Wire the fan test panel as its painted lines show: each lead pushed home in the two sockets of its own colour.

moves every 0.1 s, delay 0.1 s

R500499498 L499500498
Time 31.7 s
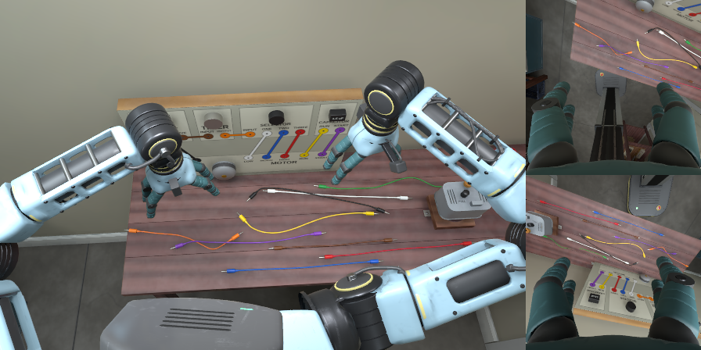C563 R551675350500600500407500464112t519434631i519566631m481566631r481434631e601634293 L461682335500600500593500536112t519566631i519434631m481434631r481566631e399637290

R499501498 L499501498
R499505498e500506501 L499505498e501506501
R499512498e500513501 L499511498e501513501
R500519498e500520501 L499519499e501520500
R500525498e500525501 L500526499e501525501
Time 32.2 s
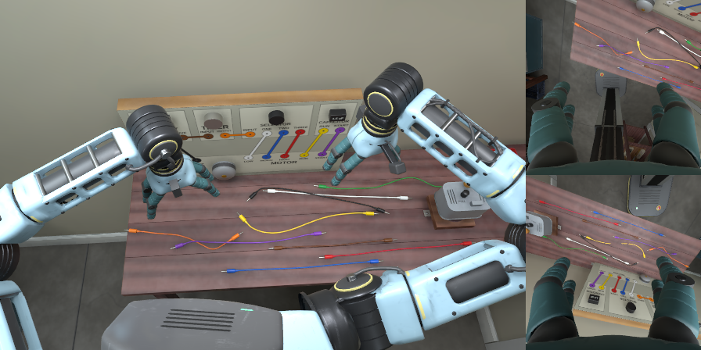C563 R551678350500600500407500464112t519434631i519566631m481566631r481434631e601637293 L460684335500600500593500536112t519566631i519434631m481434631r481566631e399641290

R500530498e500528501 L500531499e500528501
R499531498e500528501 L500531498e500529501
R499529498e500528501 L499530498e500529500
R499528498e500528501 L499528498e500529500
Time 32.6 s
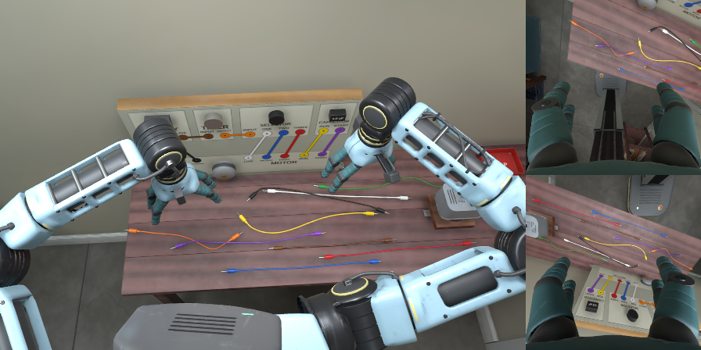C563 R551686350500600500407500464112t519434631i519566631m481566631r481434631e601643293 L461693335500600500593500536112t519566631i519434631m481434631r481566631e399647290

R500527498e500528501 L499528498e500529500
R500526498e500528501 L499526498e501528500
R500527499e500528501 L499527498e501528500
R499527499e500529501 L499527498e501528500
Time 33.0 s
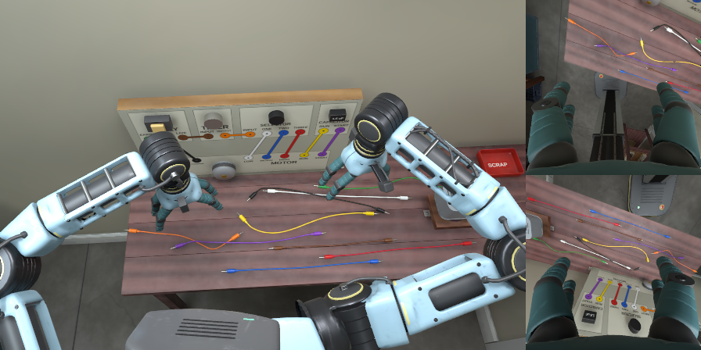C563 R551695350500600500407500464112t519434631i519566631m481566631r481434631e601652293 L461702335500600500593500536112t519566631i519434631m481434631r481566631e399656290

R499528498e500529501 L499528499e501529500
R499528498e500529501 L499528499e501529501
R500528498e500529501 L500528499e501529501
R500527498e500528501 L500527498e501528501
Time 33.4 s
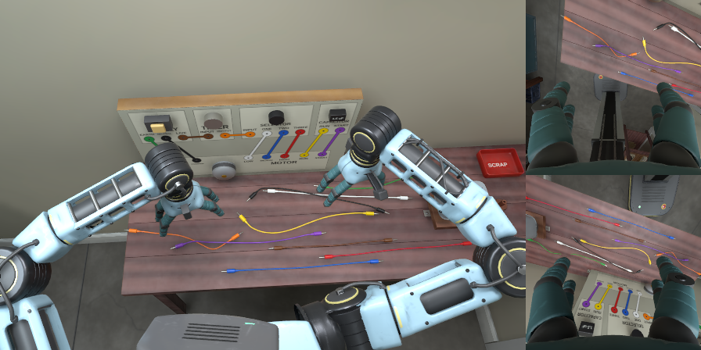C563 R551706350500600500407500464112t519434631i519566631m481566631r481434631e601664293 L460712335500600500593500536112t519566631i519434631m481434631r481566631e399668290

R500526498e500527501 L500526498e501527500
R499525498e500527501 L499525498e501527500
R499526498e500528501 L499526498e501528500
R499527498e500529501 L499527498e501529500
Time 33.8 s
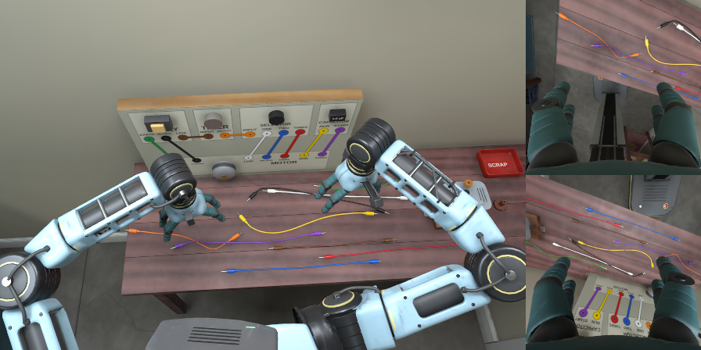C563 R551713350500600500407500464112t519434631i519566631m481566631r481434631e601670293 L461720335500600500593500536112t519566631i519434631m481434631r481566631e399674290

R500525499e499528501 L499525499e501528500
R500519499e499525501 L499520499e502524500
R500512499e499517501 L500513499e502517500
hold
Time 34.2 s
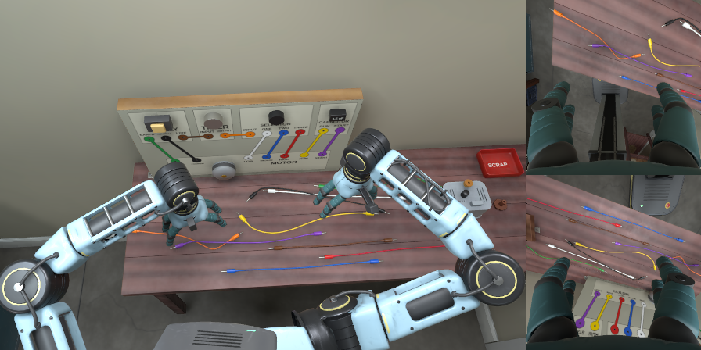C563 R551721350500600500407500464112t519434631i519566631m481566631r481434631e601679293 L460728335500600500593500536112t519566631i519434631m481434631r481566631e399683290

hold
R499501498
hold
hold
hold
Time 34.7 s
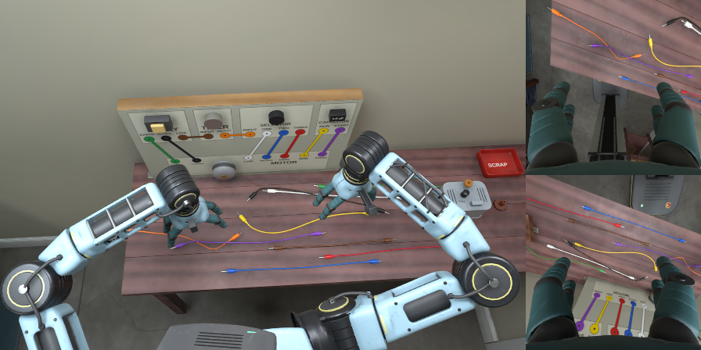C563 R551723350500600500407500464112t519434631i519566631m481566631r481434631e601681293 L461729335500600500593500536112t519566631i519434631m481434631r481566631e399685290

L499500498
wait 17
R494502501502505502500t500506500i500494500m500494500r500506500 Lt500494500i500506500m500506500r500494500
R488504504503510504500t500512500i500488500m500488500r500512500 Lt500488500i500512500m500512500r500488500
R481506507504516506500t500512500 Lt500488500i500512500m500512500r500488500
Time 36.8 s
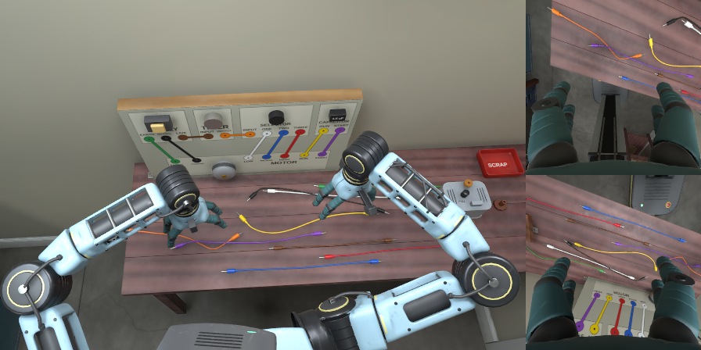C563 R551723350499600500406500465112t519435631i519565631m481565631r481435631e601681293 L461730335500600500593500536112t519565631i519435631m481435631r481565631e399685290

R477507509505519508500t500511500i500489500m500489500r500511500 Lt500489500i500511500m500511500r500489500
R475507510505521509500t500511500i500489500m500489500r500511500 Lt500489500i500511500m500511500r500489500
R475506509505522510500t500511495i500489498m500489498r500511498 Lt500489495i500511497m500511497r500489497
R476505509504522511500t500511490i500490493m500490493r500510493 Lt500489489i500511492m500511492r500489492
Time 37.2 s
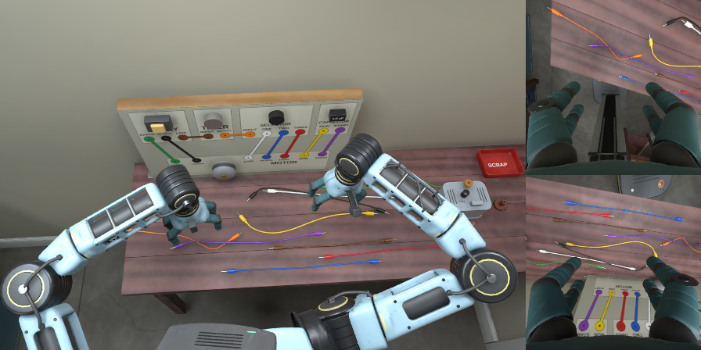C563 R544725353493600506402494483084t519451631i519551632m481551632r481449632e600682295 L461730335500600500593500536084t519549631i519449631m481449631r481551631e399685290

R476503508504522512500t500516482i500488486m500488486r500512486 Lt500483482i500514485m500514485r500486485
R477503508503521513500t500514485i500484483m500484483r500516483 Lt500486485i500515483m500515483r500484483
R477502507503521513500t500511488i500487485m500487485r500513485 Lt500489489i500513486m500513486r500487486
R478501506502521514500t500509493i500490489m500490489r500510489e501502500 Lt500492494i500509490m500509490r500491490
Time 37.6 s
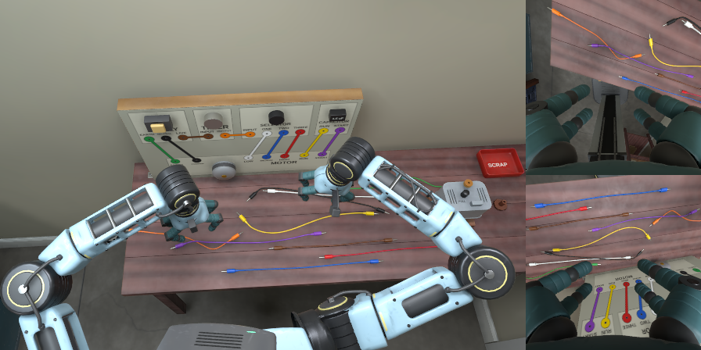C563 R536727357483598513402482507050t519470615i519535620m481535620r481465620e600682296 L461730335500600500593500536048t519530615i519466619m481466619r481534619e399685290

R479499506501521514500t500507497i500492494m500492494r500508494 Lt500493496i500509494m500509494r500492494
R480498505500521515500t500503499i500493497m500493497r500507497 Lt500497498i500504497m500504497r500496497
R480498505499521515500t500502500i500497499m500497499r500503499 Lt500498500i500503499m500503499r500497499
R481497505498520515500i500499499m500499499r500501499 Lt500499500i500502499m500502499r500499499
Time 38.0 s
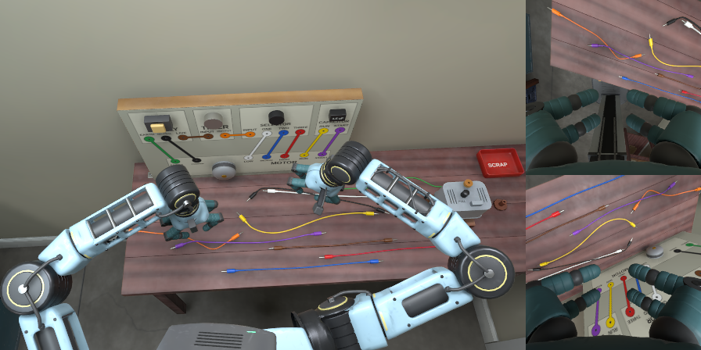C563 R529727359472594519410468529029t519478609i519524610m481524610r481476610e600683296 L461730335500600500593500536029t519522609i519477609m481477609r481524609e399685290

R483497505498520515500i500498500m500498500r500502500 Lt500496498i500507497m500507497r500495497
R484496505498519515500 Lt500498499i500503498m500503498r500497498
R484496504497519515500 Lt500500501i500500501m500500501r500499501
R485495504496519516500i500499500m500499500r500501500e501499497
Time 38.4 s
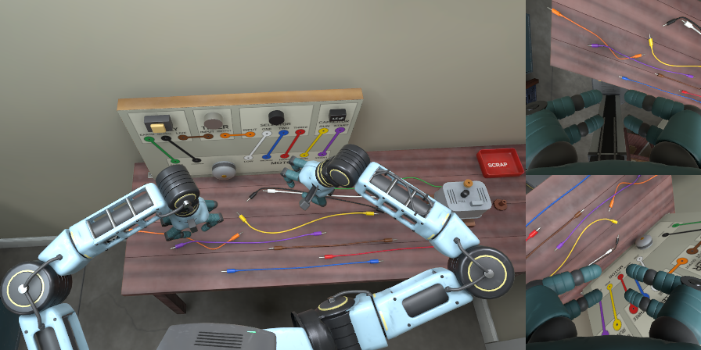C563 R524726362462589525425455549026t519479609i519521609m481521609r481479609e601684296 L461730335500600500593500536022t519519608i519481607m481481607r481520607e399685290

R486495504496519516500
R487494504495519516500
R488494504495519516500
R489494504494518516500
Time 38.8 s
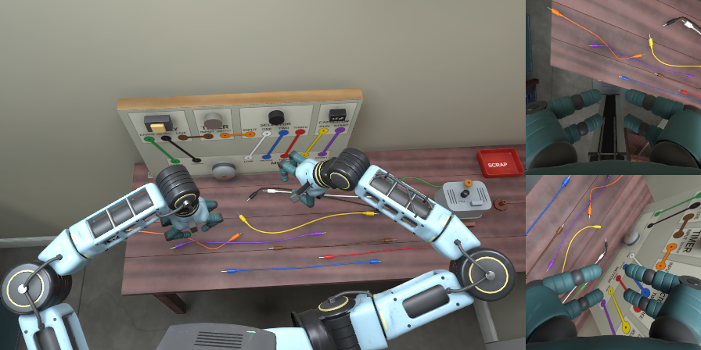C563 R519725363453583530446446565025t519479609i519521610m481521610r481479610e601683295 L461730335500600500593500536025t519520609i519479609m481479609r481521609e399685290

R490493504494518516500
R491493504494517517500
R492493503494517517500
R493493503493517517500
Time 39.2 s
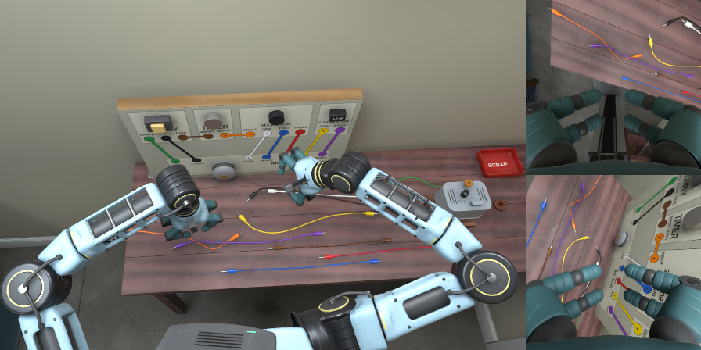C563 R516723365445576535471444577025t519479609i519521610m481521610r481479610e601683293 L461730335500600500593500536025t519520609i519479609m481479609r481521609e399685290

R493493504492517517500
R494493504492517517500
R495493504492516517500
R496493504491516517500
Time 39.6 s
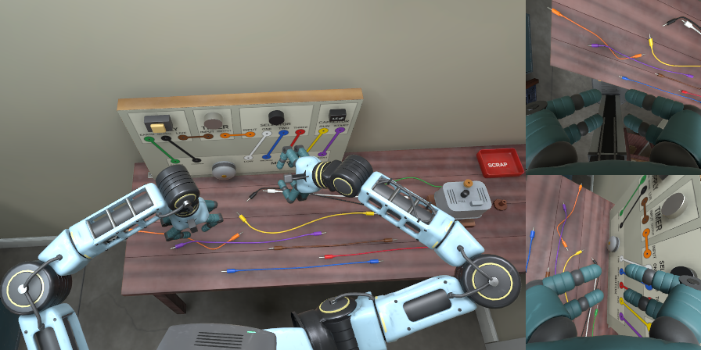C563 R513721367439568540496447585025t519479609i519521610m481521610r481479610e601682291 L461730335500600500593500536025t519520609i519479609m481479609r481521609e399685290

R497492504491516517500
R498493504491515517500
R499493504491515517500
R499493504491515517500
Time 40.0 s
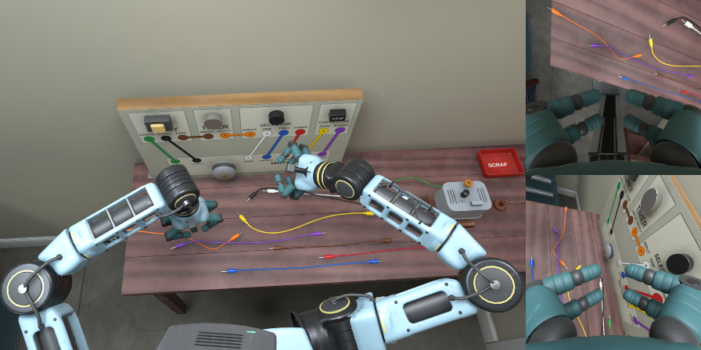C563 R512719369434560545521458588025t519479609i519521610m481521610r481479610e602681289 L461730335500600500593500536025t519520609i519479609m481479609r481521609e399685290

R500493503490515517500
R501494503490514518500
R502494504490514518500
R503494504490514518500
